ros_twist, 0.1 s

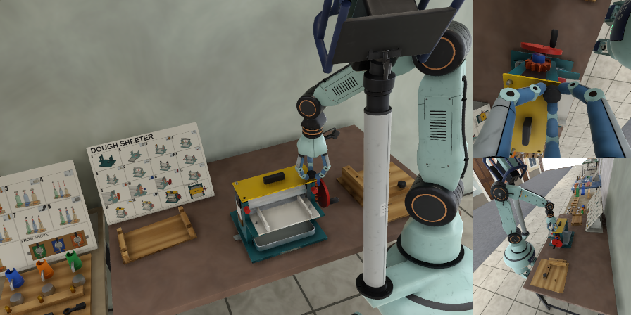R 266 194 226, 0 0 -100, -94 35 0, 23, tips 0 -19 146, 17 10 146, -17 10 146. Base. Camera -596 655 978, 80 -21 -57, -31 -95 -10

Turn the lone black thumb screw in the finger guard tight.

twist: {linear: {x: 0.005, y: -0.001, z: -0.003}, angular: {x: -0.06, y: 0.01, z: -1.93}}
gripper: {position: 0.008}
thumb: {thumb_x: 0.000, thumb_y: 0.000, thumb_z: 0.000}
index: {index_x: 0.000, index_y: 0.000, index_z: 0.000}
middle: {middle_x: 0.000, middle_y: 0.000, middle_z: 0.000}
cmd_vel: {linear: {x: 0.000, y: 0.000}, angular: {z: 0.00}}
